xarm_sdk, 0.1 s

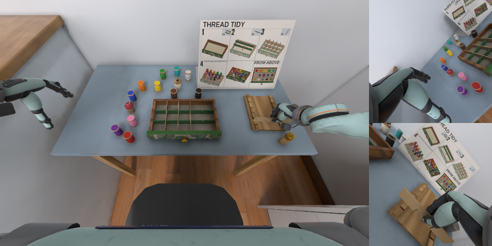R 431 -372 67, 7 0 -100, 100 -3 7, 0, tips 13 32 105, 17 44 105, 3 44 105. L 338 321 259, 0 0 -100, -100 0 0, 81, tips 13 10 103, 18 -89 104, 3 -89 105. Base. Head 0 52. Camera 131 0 532, 52 0 -86, 0 -100 0
right.set_servo_cartesian([431.2, -371.6, 66.7, 175.8, 0.1, 88.5])
right.set_gripper_position(0)
right.move_thumb(12.9, 32.3, 104.6)
right.move_index(17.5, 44.0, 105.4)
right.move_middle(3.2, 44.0, 105.4)
left.set_servo_cartesian([338.4, 321.2, 258.6, 179.9, 0.0, -90.0])
left.set_gripper_position(850)
left.move_thumb(12.7, 10.3, 103.3)
left.move_index(17.8, -89.0, 104.3)
left.move_middle(3.4, -89.5, 105.3)
base.move(0.0, 0.0, 0.0)
head.move(-0.1, 51.6)

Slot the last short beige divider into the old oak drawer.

right.set_servo_cartesian([433.5, -352.8, 82.1, 175.9, 0.2, 94.5])
right.move_thumb(13.9, 39.7, 102.5)
right.move_index(17.1, 39.5, 103.6)
right.move_middle(3.5, 42.2, 103.8)
left.set_servo_cartesian([338.4, 321.6, 258.4, 179.9, -0.2, -90.0])
